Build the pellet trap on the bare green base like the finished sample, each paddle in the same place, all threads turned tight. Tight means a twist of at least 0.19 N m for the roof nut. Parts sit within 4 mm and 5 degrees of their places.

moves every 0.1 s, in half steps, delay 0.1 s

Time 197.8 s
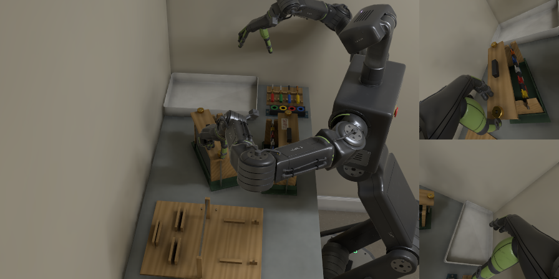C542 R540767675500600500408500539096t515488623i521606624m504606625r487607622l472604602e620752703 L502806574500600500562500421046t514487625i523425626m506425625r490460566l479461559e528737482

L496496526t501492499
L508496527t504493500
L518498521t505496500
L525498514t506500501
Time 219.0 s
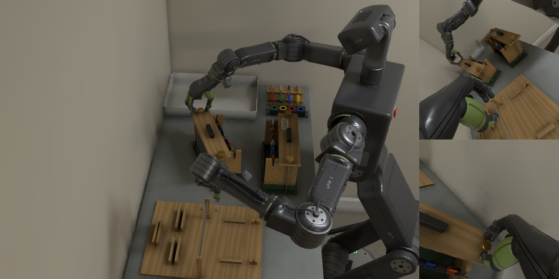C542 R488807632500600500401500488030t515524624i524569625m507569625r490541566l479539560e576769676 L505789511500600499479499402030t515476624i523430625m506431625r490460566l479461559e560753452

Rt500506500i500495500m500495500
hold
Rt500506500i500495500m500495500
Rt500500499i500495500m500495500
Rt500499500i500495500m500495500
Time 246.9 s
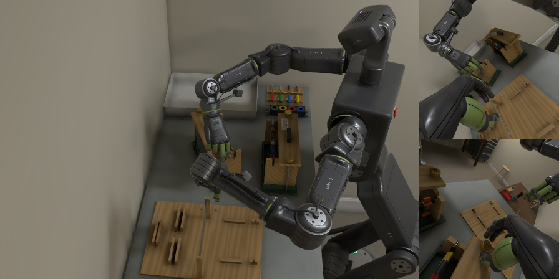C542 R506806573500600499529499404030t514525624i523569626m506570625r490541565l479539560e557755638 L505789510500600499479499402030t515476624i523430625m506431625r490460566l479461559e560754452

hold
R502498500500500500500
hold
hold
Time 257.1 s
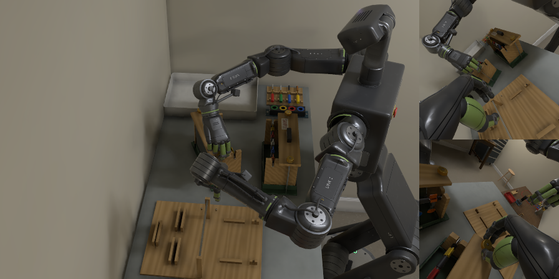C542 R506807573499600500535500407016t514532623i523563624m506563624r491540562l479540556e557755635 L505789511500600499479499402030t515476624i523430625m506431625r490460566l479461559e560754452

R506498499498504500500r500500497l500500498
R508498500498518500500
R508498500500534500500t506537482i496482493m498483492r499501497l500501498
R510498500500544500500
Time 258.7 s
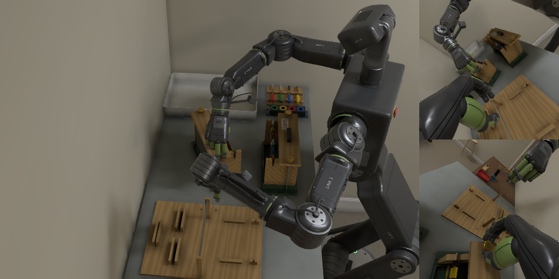C542 R507806573499600499484499401019t511529624i524562624m506564625r490542556l478542550e560750651 L505789511500600499479499402030t515476624i523430625m506431625r490460566l479461559e560754452

Rt502494500i500508501m500507500r500499504l501498502
Rt504495500i500505501m500503500l501498505
Rt503498501r500499507
R501498502500498500500l499501504
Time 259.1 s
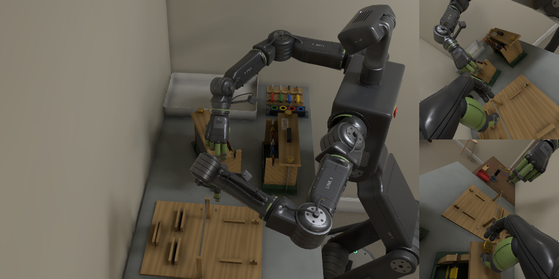C542 R507807572499600499484499401031t513523624i524569625m506570625r490541559l479540554e560750651 L505789511500600499479499402030t515476624i523430625m506431625r490460566l479461559e560754452

R500498502500484500500r500500504l500499504
R498496501500468500500t501501500m500500501r500500502l500499504
R500496500500452500500i500501500r500500502l501499503
R502498500500442500500r500500502
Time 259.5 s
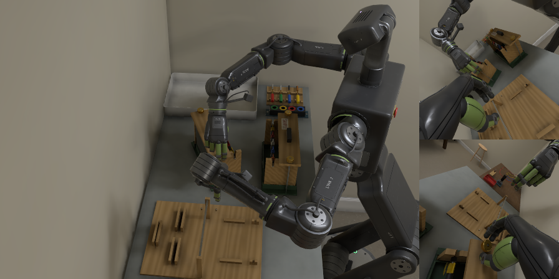C542 R506806573500600499500499400030t515524625i524569625m506570625r490540564l478539559e560752648 L505789511500600499479499402030t515476624i523430625m506431625r490460566l479461559e560754452

R504498501500448500500
R504498501500460502500
R504498501500478502500
R504498501502492500500
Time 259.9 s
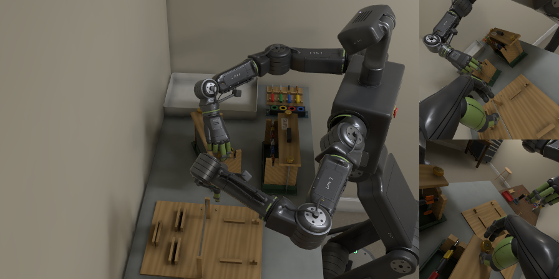C542 R506807573500600499534499406030t515524625i524570625m506570626r490540566l479539560e557755637 L505789511500600499479499402030t515476624i523430625m506431625r490460566l479461559e560754452

hold
hold
Rt500505500i500496500m500494500
hold
Rt500505500i500496500m500494500
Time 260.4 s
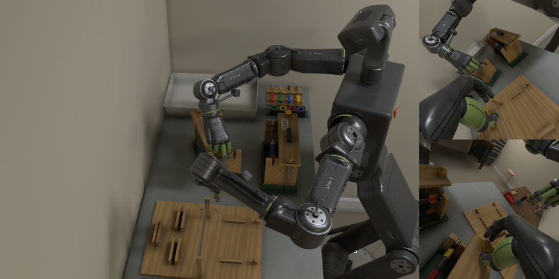C542 R506807573500600500535500406029t515525625i524569625m506569626r490541566l479539560e557755635 L505789511499600499479499402030t515476624i523430625m506431625r490460566l479461559e560754452

Rt500502500i500496500m500495500
Rt500500499i500496500
Ri500496500m500499499
Rt501514496i499495498m500493497r500500499l500500499
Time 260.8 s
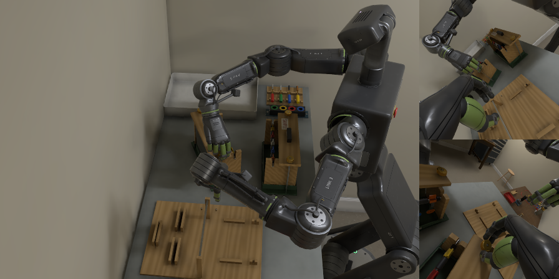C542 R506807573500600500535500406020t515528624i524563625m506562626r490541566l479539560e557755635 L505789511500600499479499402030t515476624i523430625m506431625r490460566l479461559e560754452

Rt503528490i498490496m499487494r500500497l500500497
Rt503532488i498488495m499485493
R503496503r500500497l501500497
Rt504531487i498487495m499485492r500500497l501501498
Rt504529488m499485493l501501498
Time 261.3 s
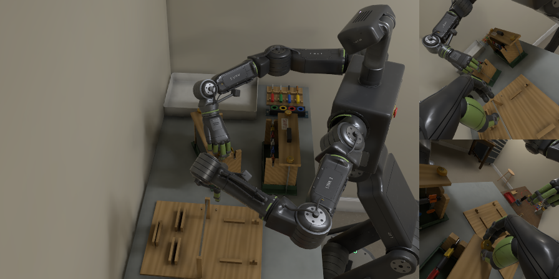C542 R506807573500600500535500406016t515531624i524562625m506562625r490540563l479539557e557755635 L505789511500600499479499402030t515476624i523430625m506431625r490460566l479461559e560754452

R504496501500504500500t504527489i498488496m500486493r500500497l500500498
R506496501500522500500t504530488i498487495m500485493l500500498
R508496502500536500500t504532486i498486495m500484492r499500497l500500498
R508496502500528500500t505534484i497485494m499482491l500501498
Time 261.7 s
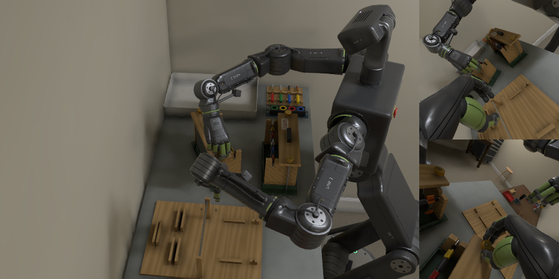C542 R506807573500600500529500404016t514531624i524562625m506562625r491540560l479540554e557755637 L505789511500600499479499402030t515476624i523430625m506431625r490460566l479461559e560754452

Rt507532486i497487495m499482491r500501498l500501498
Rt509531487
hold
R504496501500504500500t510529488i499489496m498483492r499501499l500501499
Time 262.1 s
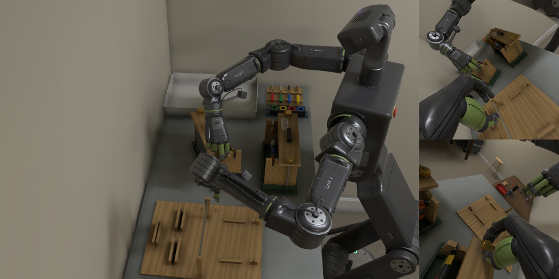C542 R507807573500600500517500401016t511531624i523561624m507563625r490541557l479541552e558754642 L505789511500600499479499402030t515476624i523430625m506431625r490460566l479461559e560754452

R506496501500520500500t510528489m498484493
R506496501500532500500t510527490i498490497r499501499
R506496501500524500500r500502499
R506496501500510500500t510526490m500485493
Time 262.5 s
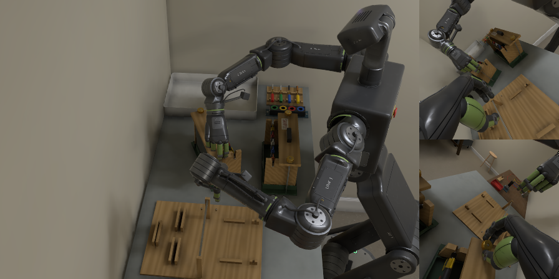C542 R507807573500600500505500400016t511531624i524561624m505562625r490542556l478542551e559753646 L505789511500600499479499402030t515476624i523430625m506431625r490460566l479461559e560754452

Rt510525490
R506498499t511524491m501486494
R506498499500504500500
R506498499500520500500t511525491
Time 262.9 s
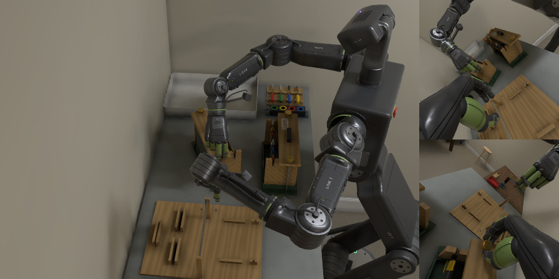C542 R507807573500600500501500400016t512531624i523562625m506563625r490543556l478542551e559752647 L505789511500600499479499402030t515476624i523430625m506431625r490460566l479461559e560754452

R506498501500534500500
R508496502500526500500
Rt512524491i498490496
R504498501
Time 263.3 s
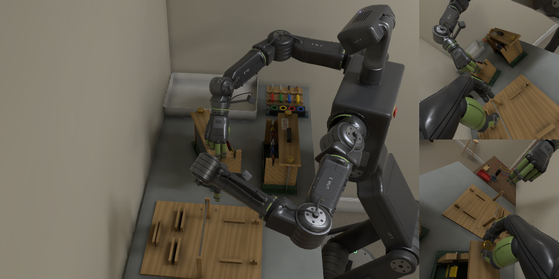C542 R507806573500600500484500401016t516531624i523561625m507564626r490543556l478542551e560750650 L505789511500600499479499402030t515476624i523430625m506431625r490460566l479461559e560754452

Rt507524491m499484492
Rt504519494i499492498m499487495
Rt501507498i500497499m500496498
Rt500499500i500501500m500501500
Rt500497500i500503500m500503500
Rt501495500i499505500m500505500
Rt500494500i500508500m500506499r500498504l500498504
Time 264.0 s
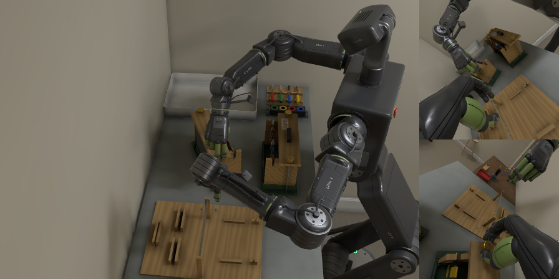C542 R507806573500600500484500401020t516529624i523563625m506566626r490543556l478542551e560750650 L505789511500600499479499402030t515476624i523430625m506431625r490460566l479461559e560754452

Rt499496500i500505500m500504499r500499503l500499503
Rm500501500r500498507l501498506
R504496501t499500500m500499500r500499504
R504482501500498500500r500500504l500500503
